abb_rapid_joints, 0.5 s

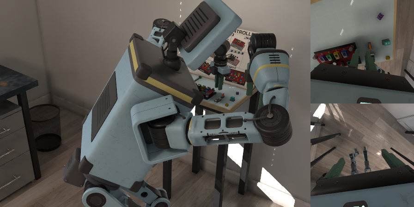R joints 135 31 -65 108 -66 116 -95, 411 -132 1102, 0 0 -100, 0 -100 0, 110. L joints -20 106 44 110 97 -79 50, 449 432 876, 0 0 -100, 31 -95 0, 19. Torso joints 350. Base. Camera -87 -1296 1757, 11 87 -48, 99 -12 0
T_ROB_R: MoveAbsJ [135.2,31.1,-65.1,108.1,-66.4,115.7,-94.8], vmax, fine, tool0;
T_ROB_R: g_MoveTo 110.0;
T_ROB_L: MoveAbsJ [-19.7,106.4,44.2,110.1,97.1,-79.3,49.8], vmax, fine, tool0;
T_ROB_L: g_MoveTo 18.8;
Set_torso [350.0];
Set_base [0.0,0.0,0.0];

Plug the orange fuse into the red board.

T_ROB_R: MoveAbsJ [135.1,31.1,-65.1,108.2,-66.4,115.6,-94.8], vmax, fine, tool0;
T_ROB_L: MoveAbsJ [-22.5,111.8,43.8,108.3,98.6,-74.7,78.1], vmax, fine, tool0;
Set_base [-0.1,0.0,0.0];
